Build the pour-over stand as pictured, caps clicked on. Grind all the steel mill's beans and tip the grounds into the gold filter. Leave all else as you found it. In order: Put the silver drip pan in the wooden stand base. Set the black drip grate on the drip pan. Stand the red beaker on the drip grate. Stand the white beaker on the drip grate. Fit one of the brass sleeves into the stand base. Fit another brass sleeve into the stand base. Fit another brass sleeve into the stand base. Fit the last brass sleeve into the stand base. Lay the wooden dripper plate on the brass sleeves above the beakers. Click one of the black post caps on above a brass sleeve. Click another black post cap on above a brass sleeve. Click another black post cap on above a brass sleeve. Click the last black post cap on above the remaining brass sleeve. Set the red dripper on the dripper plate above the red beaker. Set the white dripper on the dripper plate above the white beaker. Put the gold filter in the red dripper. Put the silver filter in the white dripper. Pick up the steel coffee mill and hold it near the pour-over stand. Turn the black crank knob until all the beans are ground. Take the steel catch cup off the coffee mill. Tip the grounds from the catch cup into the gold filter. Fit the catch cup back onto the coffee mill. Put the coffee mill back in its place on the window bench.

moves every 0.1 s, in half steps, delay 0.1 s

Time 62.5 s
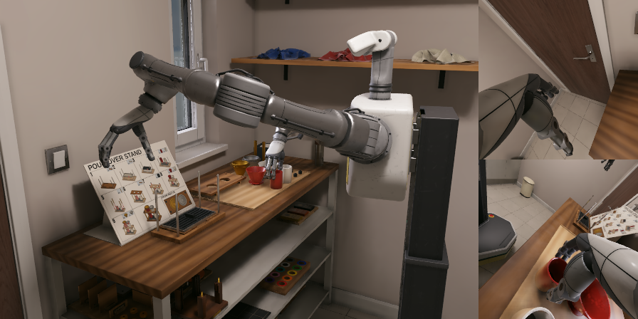C515 R543647744501600500447500415069t512509634i526593635m507594635r489543572e636585742 L425573549500600500591500542104t509510633i525388635m507387635r489387631e502526490

Rt500501500i500498500m500498500
Rt501504500i500495500m500495500
Rt501508500i500492500m500492500
Rt502510500i500490500m500490500
Rt502510500i500494500m500494500
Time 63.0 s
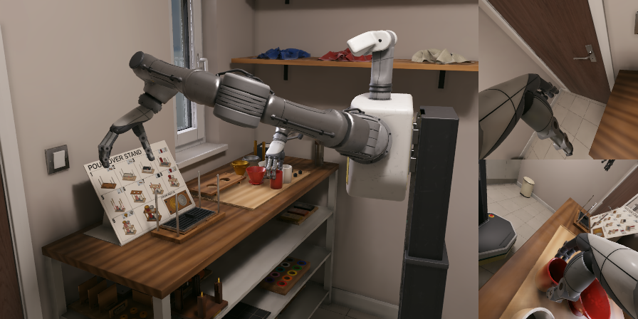C515 R543647744501600500447500415056t513514634i525587635m507587635r489543572e636585742 L425573549500600500591500542104t509510633i525388635m507387635r489387631e502526490

Rt500498500i500499500m500499500
Rt500510498i499495499m500495498r500501499
Rt501522496i499489498m500489497r500500497
Rt503532492i499485497m500485496r500500497
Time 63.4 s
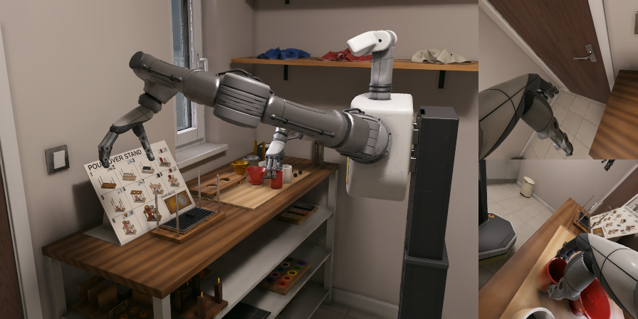C515 R543647744501600500447500415051t513517634i525584635m507584635r489544570e636585742 L425573549500600500591500542104t509510633i525388635m507387635r489387631e502526490

Rt502531493r500500497
Rt503532492i498483497m499484496r500500497
Rt502532492r500500497
Rt502532492r500500497
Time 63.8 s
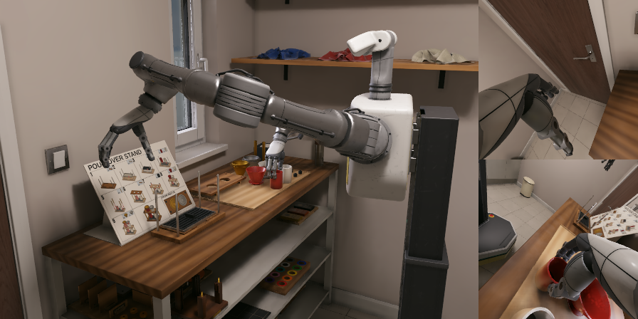C515 R543647744501600500447500415049t513518634i526583635m506583635r489543567e636585742 L425573549500600500591500542104t509510633i525388635m507387635r489387631e502526490

R500494498t502532492m500484496r500501497
R500476498t502532492r500501497
R501456494t502532492r500501497
R502444478t502532492
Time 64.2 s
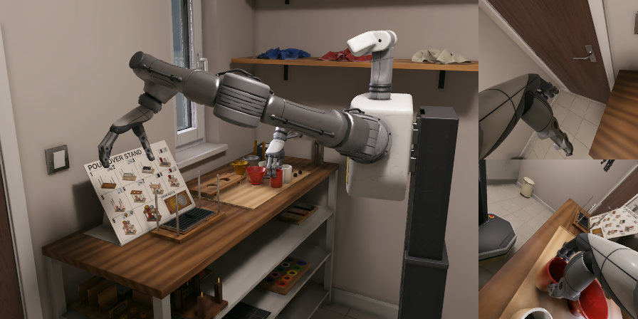C515 R543643743501600500447501415049t513517634i525583635m506583635r489545562e636582742 L425573549500600500591500542104t509510633i525388635m507387635r489387631e502526490

R502442454t502532492r500501498
R495446426t502532492r500502499
R486454404t502532492
R478462393t502532492
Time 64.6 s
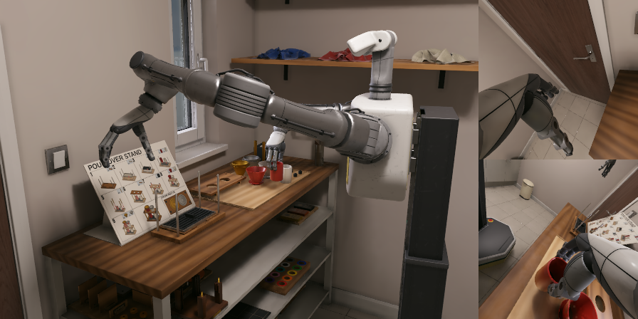C515 R542633730501600501447501415049t513517634i525583635m506583635r489546560e638577743 L425573549500600500591500542104t509510633i525388635m507387635r489387631e502526490

R471470389t502532492
R465474388t502532492
R458476391t502532492
R454478394t502532492
